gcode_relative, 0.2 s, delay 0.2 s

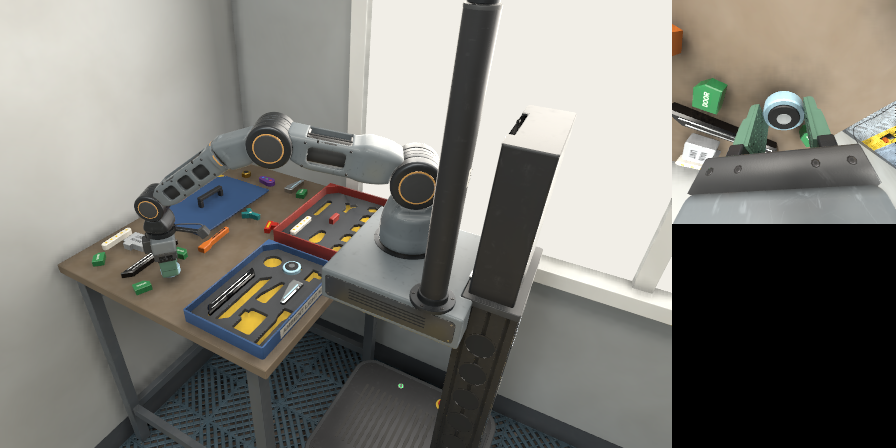R 603 253 859, -1 0 -100, -76 65 0, 46. Base. Camera -226 857 1606, 41 -73 -55, -87 -50 1

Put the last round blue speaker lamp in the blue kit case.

G91 G1 X-27.1 Y-23.2 Z13.0 A0.1 B-0.2 C-2.8 S36.3
